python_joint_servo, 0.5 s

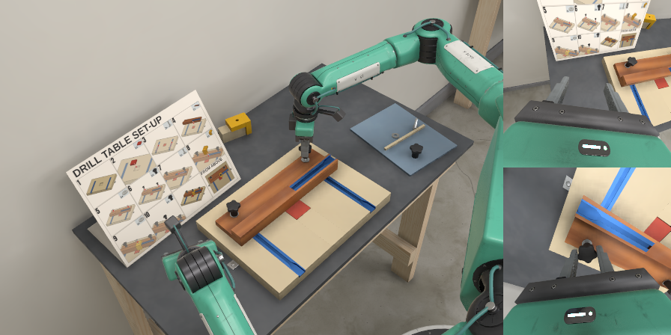R joints 85 54 -91 100 -94 85 -147, 596 -307 926, 1 0 -100, -23 97 0, 36. L joints 49 36 -34 98 -116 71 -9, 719 185 1019, 53 -52 -67, -71 -70 -2, 70. Torso joints 632. Base. Camera 251 758 2013, 31 -62 -72, -93 -37 -7
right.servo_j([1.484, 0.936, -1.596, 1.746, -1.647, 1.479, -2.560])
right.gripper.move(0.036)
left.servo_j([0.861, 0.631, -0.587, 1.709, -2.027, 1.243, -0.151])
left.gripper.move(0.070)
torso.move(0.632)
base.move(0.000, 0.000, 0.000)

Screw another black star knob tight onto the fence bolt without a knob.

right.servo_j([1.469, 0.935, -1.600, 1.742, -1.658, 1.465, -2.562])
right.gripper.move(0.027)
